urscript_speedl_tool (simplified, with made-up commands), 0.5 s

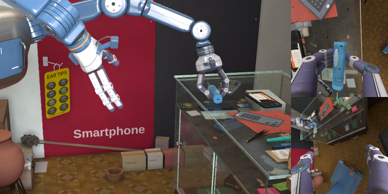R -74 341 1115, 48 76 44, 4 48 -87, 126, tips 0 -75 145, 12 74 147, -12 74 147. L 260 527 1592, 26 95 -19, -97 25 -7, 25, tips 0 22 145, 12 -20 146, -12 -20 146. Camera 560, 0 32 95, 100 -1 0

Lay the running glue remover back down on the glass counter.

right: speedl(in_tool([0.000, 0.000, 0.000, 0.00, 0.00, 0.00]), a=5)
right: rq_move(0)
right: set_thumb([0.000, 0.000, 0.000])
right: set_index([0.000, 0.000, 0.000])
right: set_middle([0.000, 0.000, 0.000])
left: speedl(in_tool([-0.005, 0.003, 0.021, 0.00, 0.00, 0.00]), a=5)
left: rq_move(236)
left: set_thumb([0.000, 0.000, 0.000])
left: set_index([0.000, 0.000, 0.000])
left: set_middle([0.000, 0.000, 0.000])
